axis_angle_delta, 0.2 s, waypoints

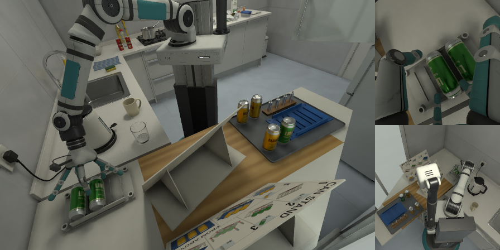R 746 -210 91, 48 26 -84, -59 -61 -52, 107, tips 0 -62 147, 113 -37 129, 36 50 147, -36 50 146, -112 -36 130. Camera 942 301 637, -69 -28 -67, -26 96 -13

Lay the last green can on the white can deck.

position: -0.1 0.2 4.1; rotation: 0.42 0.87 0.25 0.1; gripper: 11.6; thumb: 0.0 -0.4 0.0; index: 0.0 0.0 0.0; middle: 0.2 0.4 0.0; ring: -0.2 0.3 0.0; little: 0.0 0.0 0.0
